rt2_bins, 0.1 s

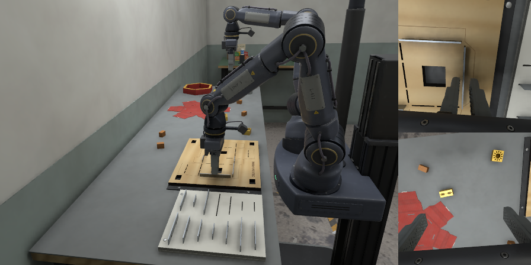R 373 -362 276, 0 0 -100, 0 100 0, 110. L 387 197 32, 0 0 -100, 4 100 0, 14. Base. Camera 282 1065 512, 16 -91 -37, -99 -17 -3

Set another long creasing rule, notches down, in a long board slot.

0 128 128 128 128 128 128 0 128 132 130 128 128 113 223 128 128 128
